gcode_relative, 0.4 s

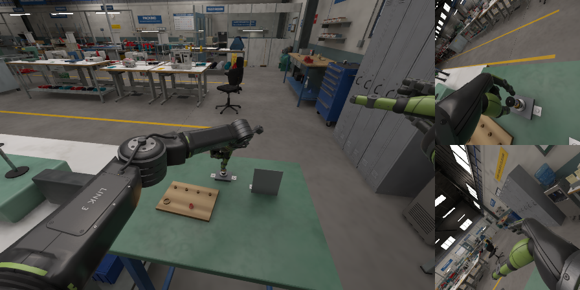R 478 -187 448, 84 55 2, 54 -83 11, 96, tips 15 -12 123, 21 106 124, 4 106 125, -13 107 122, -28 104 102. L 671 137 80, -2 1 -100, -68 -73 0, 7, tips 0 -32 125, 30 -61 126, 7 -45 69, -10 -41 62, -21 -40 56. Base. Camera 111 21 538, 81 21 -54, 25 -97 0

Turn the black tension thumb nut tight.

T2 G91 G1 X0.0 Y0.0 Z0.0 A0.0 B0.0 C0.0 S13.6
T2 M100 (thumb) 12.5 0.9 -0.3
T2 M100 (index) -11.7 -0.4 -0.5
